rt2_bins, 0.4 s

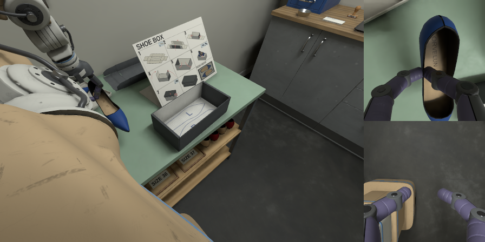R 400 -340 963, 20 0 -98, 0 -100 0, 36, tips 0 -26 146, 0 26 146. L 123 607 968, 13 10 -99, 99 -6 12, 0, tips 0 5 145, 0 -8 146. Base. Head 49 50. Camera 69 60 1372, 42 49 -77, 76 -65 0

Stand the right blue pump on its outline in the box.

0 128 128 128 128 128 128 184 128 128 128 128 128 128 132 122 128 133 128 108 255 128 128 128 128 128 128 128 128 128 128 128
